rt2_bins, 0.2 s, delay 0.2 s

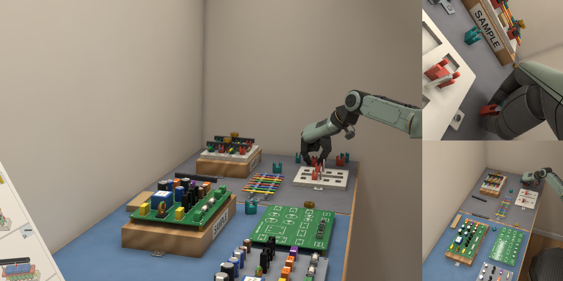R 519 -351 871, 4 -40 -92, 100 -1 5, 4, tips 19 41 149, 21 73 150, 8 54 76, -14 52 68. Base. Camera 300 1483 1320, 29 -93 -21, -95 -31 2

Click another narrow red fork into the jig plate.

0 128 128 134 128 128 128 228 128 122 128 127 133 128 128 127 130 128 126 130 128 128 128
